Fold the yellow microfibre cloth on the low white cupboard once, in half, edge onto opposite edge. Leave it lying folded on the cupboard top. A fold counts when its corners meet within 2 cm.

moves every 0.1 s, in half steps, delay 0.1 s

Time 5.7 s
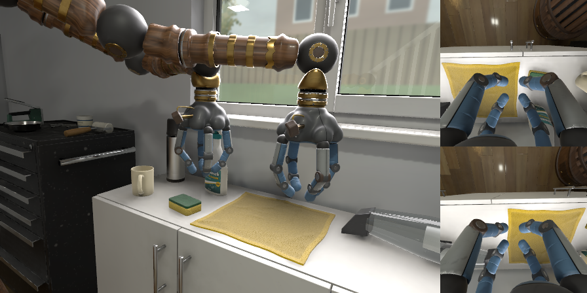C511 R551552392500600500481499598039t500470679i529500679m500529679r471500679e448471408 L494551429500600500402500481040t500530679i530500678m500470678r470500678e427474510

R498536500e509534488 L498538501e501540494
R498540501e510536486 L498540501e501542494
R496540499e508538485 L498540500e501540494
R496536499e507536487 L498538500e503538495
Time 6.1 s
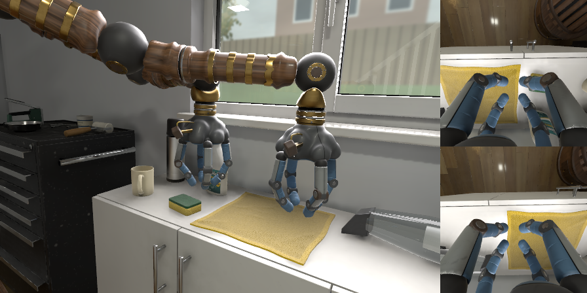C511 R551561392500600500481499598039t500470679i529500679m500529679r471500679e448480407 L494561429500600500402500481040t500530679i530500678m500470678r470500678e428483510

R496538499e509536488 L498538500e501540494
R496538501e509536488 L498538501e501542494
R496538501e507536487 L498538501e501542494
R498536500e507536487 L498538500e501540494
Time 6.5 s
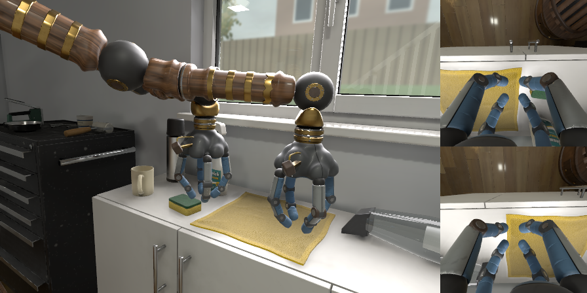C511 R551570392500600501481499598039t500470679i529500679m500529679r471500679e448489408 L494570430500600500402500481040t500530679i530500678m500470678r470500678e428492510

R498534500e509536490 L498534500e503538495
R496526499e508534492 L498528500e505536497
R496518501e508524492 L498520501e503526497
R496510501 L496510501
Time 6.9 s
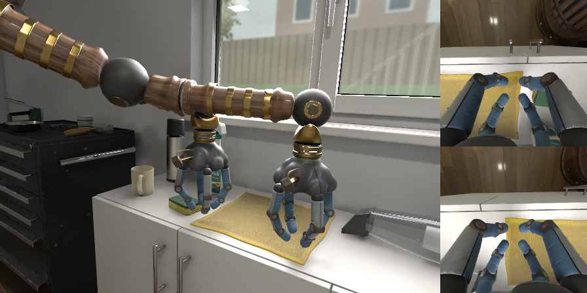C511 R551577392500600501481499598039t500470679i529500679m500529679r471500679e448497408 L494577429500600500402500481040t500530679i530500678m500470678r470500678e428500510

hold
hold
hold
hold
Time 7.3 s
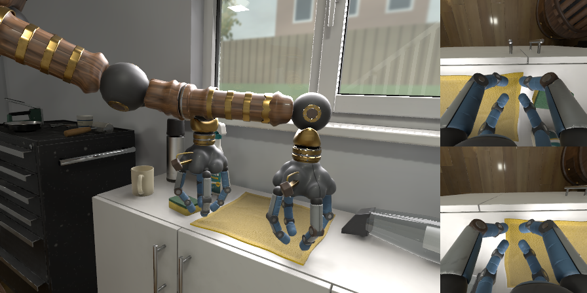C511 R551578392500600501481499598039t500470679i529500679m500529679r471500679e448497408 L494578429500600500402500481040t500530679i530500678m500470678r470500678e428500510

R498516500 L498518501
R496532501 L498534501
R496540501 L498540500
R498536501 L496538499
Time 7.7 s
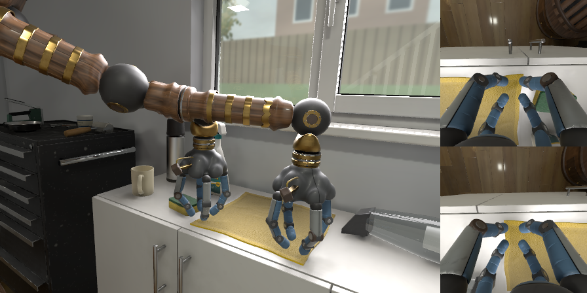C511 R551583392499600500481500598039t500470679i529500679m500529679r471500679e448499406 L494583430500600500402500481040t500530679i530500678m500470678r470500678e427503509

R496528501 L496530501
R496518499 L498518501
R496514499 L498516501
R496514499i501500501 Lm500499501
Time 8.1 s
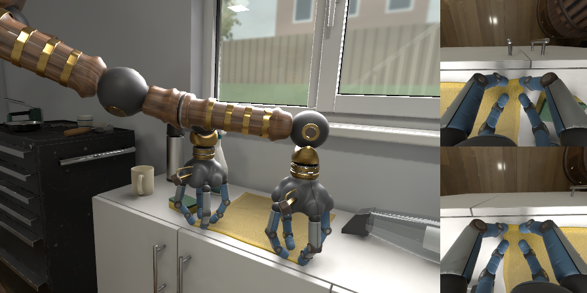C511 R551587392500600500481500598039t500471679i529500678m500529678r471500678e448500404 L494587430501600500402501481039t500529678i529500678m500471678r471500678e426505508

Rm500501501r499500501 L498514500t500501501i501500501r499500501
Rr498500501
Rt500502501i499500501m500499501r501500501 Lt500499501i499500501m500501501r501500501
R494510501t500504500i496500500m500496500r504500500 L498510500t500496501i496500501m500503501r504500501
R493506502t500505500 L500508498m500504500
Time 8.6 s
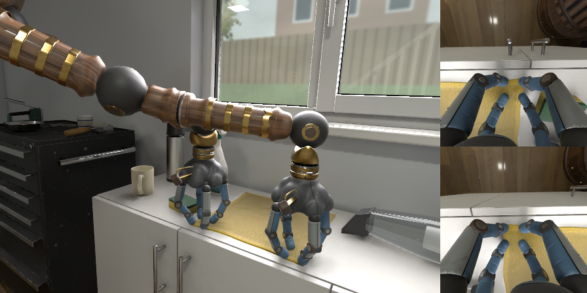C511 R551587393500600501481500598035t500473679i528500679m500528679r473500679e448500404 L494587430500600500402501481036t500527679i528500679m500472679r472500679e426505508

R491506502t500505500i496500500m500495500r504500500 L500508498t500495500i495500500m500504500r505500500
Rt500504501i496500501r503500501 L500508498t500495500i495500500m500504500r505500500
R492506500t500504501m500496501r503500501 L501508496t500496500i495500500m500504500r505500500
R491506502t500505500i496500500m500496500r504500500 Lt500496500i495500500m500504500r504500500
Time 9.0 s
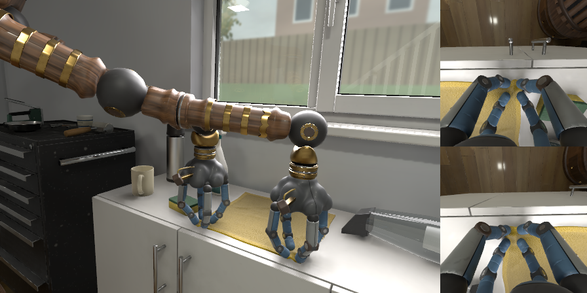C511 R550587393500600501481499598024t500479679i523500679m500523679r477500679e447500405 L495587429500600500402500481024t500520678i521500679m500477678r479500679e427504507

R491506502t500506500i495500500m500495500r505500500 L500508498t500496500i496500500m500504500r504500500
R491506502t500506500i495500500m500495500r505500500 L500508498t500496500i496500500r504500500
Rt500506500i495500500m500495500r505500500 L501508496t500496501i496500501m500503501r504500501
R493508502t500502499i497499500m500495500r505500500 Lt500496501i496500501m500503501r504500501
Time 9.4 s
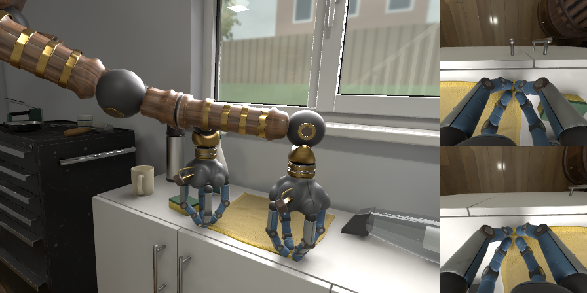C511 R550587393500600500481500598014t500484680i520501680m500518679r482500679e447501406 L496587429500600500402500481015t500515679i516500679m500481678r483500679e427504506

R493508502i499499499m500494500r505500500 L500508498t500496500i496500500m500504501r500499500
Rm500494500r506500500 Lt500494499i494500499m500505500
R494508499m500494499r506500499 Lt500499499i494500499m501506499
R494508499m500498499r507501499 Li496500499m501501499
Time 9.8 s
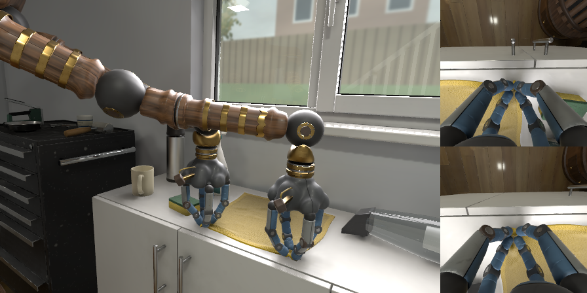C511 R549587394500600501481499598010t500483680i520502679m500513680r487499680e446501407 L496587428500600500402501481009t500513680i513500680m499484680r482500679e427504506

Rt500507497i491498496m500490495r509501495 L498510500t500488493i484500490m501516491r517500491
R494506499t500518490i476499486m499475484r524501484 L498508500t500478486i470499478m501530479r531500480
R496494501t500527482i463499474m499462471r537501471 L498494501t500471479i460500467m501540469r540500469e506492499
R501478504t500530479i460499470m499459467r540501467 L501478506t500473481m501539470r539500470e507486504
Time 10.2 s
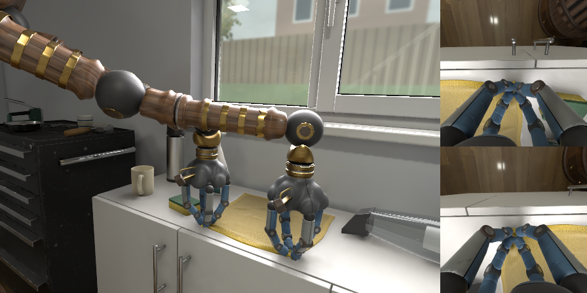C511 R549587394500600501481499598006t500486679i515500677m500511679r489499679e446501407 L496586428500600500402500481004t500510677i511501678m499487678r485500678e427503506

R504460509502500492500i464500472 L505460512m501538470e508480508
R504446516506500485500t500525482e487488534 L505448514i463498469e510478509
R505446520508500483500 L506448516r536498472e508476508
R510454519508500483500 L510456517
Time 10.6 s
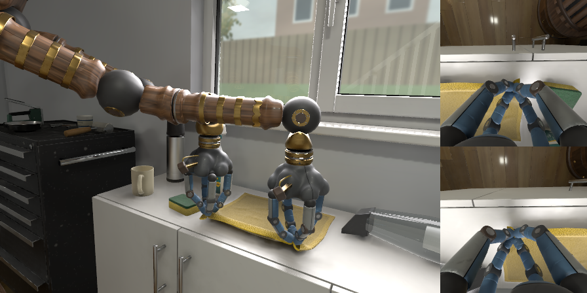C511 R551576397509599505481497598002t500488677i513500676m498510678r491498678e442500415 L498577431501600500402501481002t500509677i511501678m499487678r487502677e429499510

R506476510505500489500 L507476512500500502500
R501492502
hold
hold
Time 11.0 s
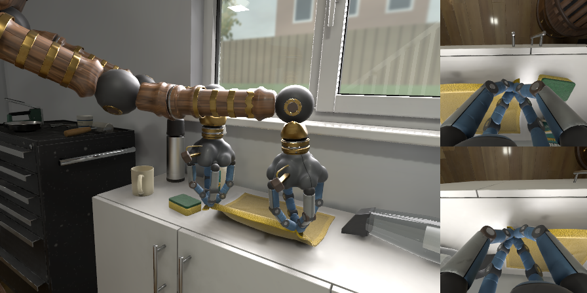C511 R553574399514599507481496598002t500488677i513500676m498510678r491498678e440500418 L499574433500600500402500481002t500509677i511501678m499487678r487502677e429497510

hold
R505486512504500491500 L505484512
R515474524511500482500 L515472524
R520472536512502476500i466500474 L522474534502500499500
